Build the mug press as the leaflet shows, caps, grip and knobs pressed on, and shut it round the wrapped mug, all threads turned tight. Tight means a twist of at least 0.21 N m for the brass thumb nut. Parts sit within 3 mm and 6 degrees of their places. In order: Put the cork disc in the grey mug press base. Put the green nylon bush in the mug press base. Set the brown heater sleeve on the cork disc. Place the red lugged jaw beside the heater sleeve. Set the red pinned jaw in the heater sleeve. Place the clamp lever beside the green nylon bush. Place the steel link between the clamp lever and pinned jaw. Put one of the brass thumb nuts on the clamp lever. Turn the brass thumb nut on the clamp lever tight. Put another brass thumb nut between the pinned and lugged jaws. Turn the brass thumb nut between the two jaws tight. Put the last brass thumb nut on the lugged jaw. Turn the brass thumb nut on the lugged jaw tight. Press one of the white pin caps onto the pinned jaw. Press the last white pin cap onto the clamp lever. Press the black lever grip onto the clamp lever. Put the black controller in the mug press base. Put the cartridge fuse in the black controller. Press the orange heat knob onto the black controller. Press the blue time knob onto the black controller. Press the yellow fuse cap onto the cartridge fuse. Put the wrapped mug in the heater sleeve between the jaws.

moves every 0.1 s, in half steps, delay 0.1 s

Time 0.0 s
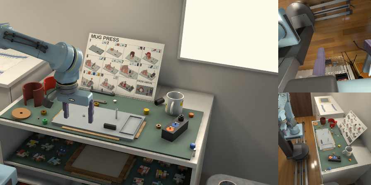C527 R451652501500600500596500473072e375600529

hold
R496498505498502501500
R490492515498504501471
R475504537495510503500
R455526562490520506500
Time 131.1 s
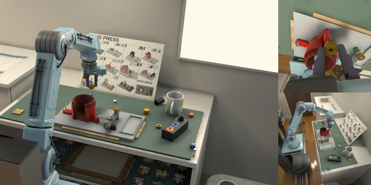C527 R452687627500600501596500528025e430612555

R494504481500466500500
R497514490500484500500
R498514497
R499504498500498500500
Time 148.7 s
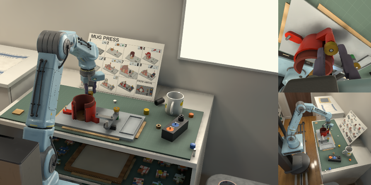C527 R452695624501600500590499544026e432612553

R499500510500598500500
R500500512500606500495
R502500512500608500500
R506500510500608500500
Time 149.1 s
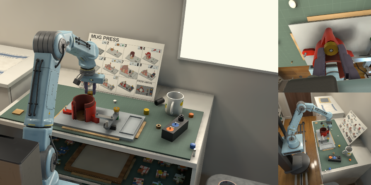C527 R452695627500600500593500463025e427613557

R508500509502604499500
R507498508502588499500
R507498505500566500500
R504498503500534500500
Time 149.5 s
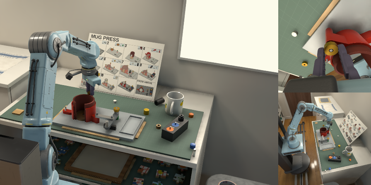C527 R453695629500600501555500417025e423615559

R501498502500508500510
R497498502500476500500
R493500499500448500500
R490502494500420500500
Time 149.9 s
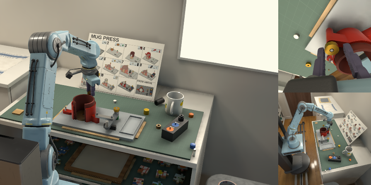C527 R452695629500600501557500418036e423615560

R490502490500402500500
R492500486500394500500
R496500484500392500500e515490482
R498500485500392500500
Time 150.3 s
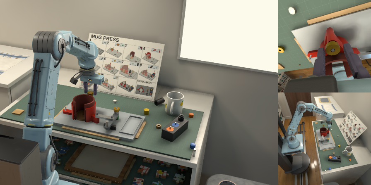C527 R451695626501600501599500487036e428613556

R499500487500394500500
R505500488500412500500
R507500492500436500500
R506500499500464500500
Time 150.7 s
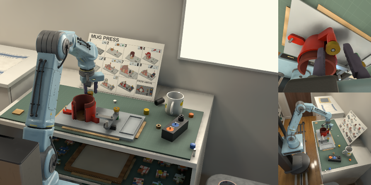C527 R451695624501600500586499551036e432611553

R505500502500492500487
R500500504500524500500
R498500505500552500500
R496500509500578500500
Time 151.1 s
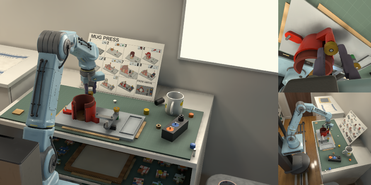C527 R452695624501600500590499545026e432612553

R497500511500600500500
R500500512500608500495
R502500512500608500500
R504498511500610500500
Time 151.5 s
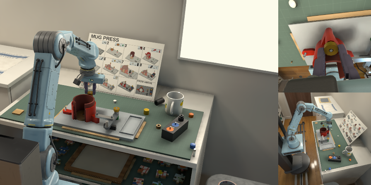C527 R451695627500600500593500464026e427613557

R508498509502604499500
R506498506499572498500
R504498503500538500500
R503498501500522500500
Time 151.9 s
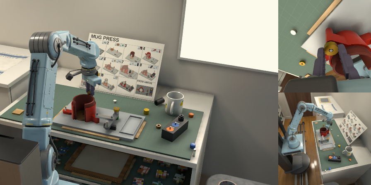C527 R452695628500600501560500420026e424614559

R503498501500518500500
R503498501500520500500
R503498501500518500500
R503498501500512500500
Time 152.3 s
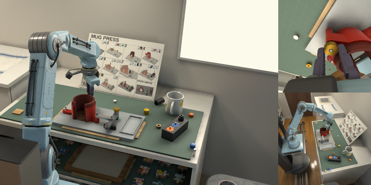C527 R453695629500600501549501413025e423615559

R500498500500500500510
R497498502500474500500
R493500499499448498500
R490502494500422500500
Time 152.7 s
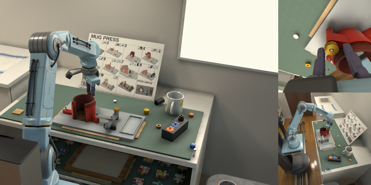C527 R452695629501600501563500422036e424615559

R490500490500402500500
R493500488500396500500e514490485
R494502485500392500500
R498500485500390500500
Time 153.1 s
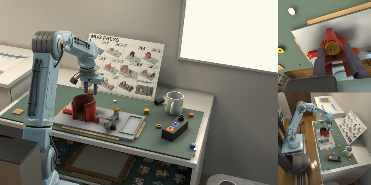C527 R450695626501600501599499488036e428612556

R503500485500396500500
R505500488500412500500
R505500493500436500500
R505500497500464500500
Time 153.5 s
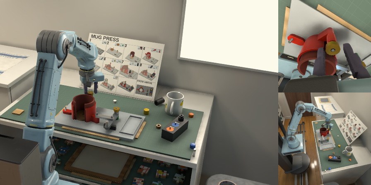C527 R451695624501600501586499551036e432611553

R504500503500492500487
R500500504500524500500
R498500505500552500500
R498500508500578500500
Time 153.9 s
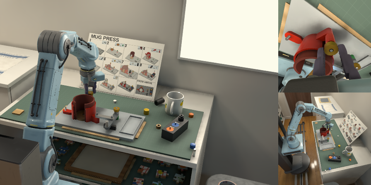C527 R452695625501600501592499538026e431611554

R497500511500598500500
R500500512500606500495
R502500512500608500500
R504500511500608500500
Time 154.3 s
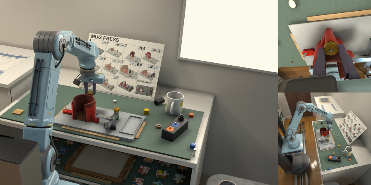C527 R451695627501600501596500473026e428613556

R506500510500606500500
R507498508500590500500
R507498505500564500500
R504498503500536500500
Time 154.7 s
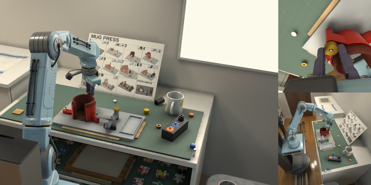C527 R453695628500600501555500417025e424614559

R503498501
R502498499500502500500
hold
hold
R497498502500474500510
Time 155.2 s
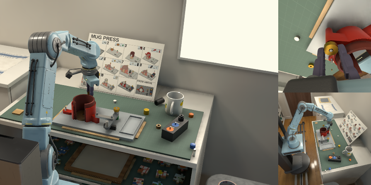C527 R453695629500600501546501411025e423615560

R491498500500446500500e503498496
R489500497500420500500
R490502490500402500500
R495500487500394500500
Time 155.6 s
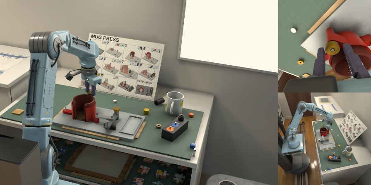C527 R451695629500600501575500433036e424614559

R496500484500390500500
R498500485500392500500
R501500486500394500500
R503502489500412500500
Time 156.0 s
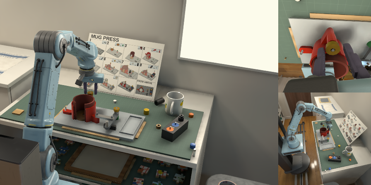C527 R451695625501600500600499508036e429612555

R505500493500436500500
R505500497500466500500
R504500500500492500487
R500500504500524500500
